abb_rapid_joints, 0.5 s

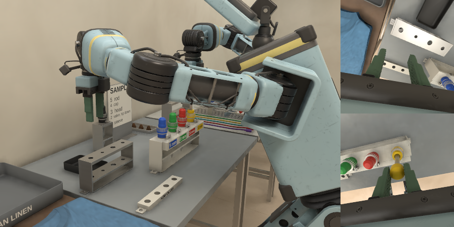R joints 147 43 -101 122 -66 87 -96, 394 -168 255, -1 0 -100, -15 -99 0, 26. L joints 131 47 -91 86 99 -100 40, 557 307 246, 0 0 -100, 1 -100 0, 44. Torso joints 405. Base. Camera 42 1107 501, 32 -91 -26, -94 -33 2
T_ROB_R: MoveAbsJ [147.4,43.4,-101.4,121.8,-65.7,87.2,-95.6], vmax, fine, tool0;
T_ROB_R: g_MoveTo 25.9;
T_ROB_L: MoveAbsJ [131.1,47.1,-91.5,85.9,99.1,-99.8,39.9], vmax, fine, tool0;
T_ROB_L: g_MoveTo 44.2;
Set_torso [405.4];
Set_base [0.0,0.0,0.0];

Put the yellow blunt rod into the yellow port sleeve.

T_ROB_R: MoveAbsJ [141.1,43.6,-106.4,125.8,-74.9,80.6,-92.7], vmax, fine, tool0;
T_ROB_R: g_MoveTo 19.0;
T_ROB_L: MoveAbsJ [131.2,47.1,-91.4,85.9,99.1,-99.9,39.9], vmax, fine, tool0;
Set_base [-0.1,-0.1,0.0];
